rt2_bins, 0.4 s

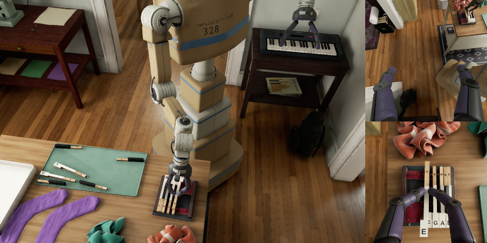R 439 -481 72, 27 -33 -90, -75 -66 1, 3, tips 0 -9 145, 0 11 146. L 341 235 430, 42 -40 -82, -74 -67 -5, 126, tips 0 75 146, 0 -74 147. Base. Camera 892 -795 1149, -52 39 -76, 60 80 0

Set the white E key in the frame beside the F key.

0 132 130 122 128 128 131 255 128 119 134 128 141 138 128 128 128 128 128 128 0 128 128 128 128 128 128 128 128 128
